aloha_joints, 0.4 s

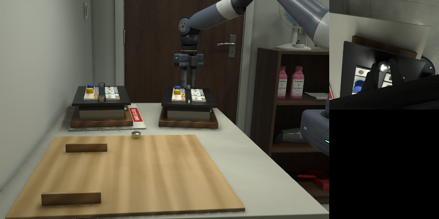R joints 53 62 48 0 71 14, 429 -486 95, -1 1 -100, -92 -40 0, 25. Torso joints 504. Base. Camera 664 823 308, -11 -97 -23, -99 10 2
[0.922, 1.074, 0.835, 0.002, 1.245, 0.240, 0.22, 0.504, 0.000, 0.000, 0.000]

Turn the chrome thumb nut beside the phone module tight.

[0.922, 1.076, 0.829, 0.010, 1.241, 1.216, 0.12, 0.504, 0.000, 0.000, 0.000]
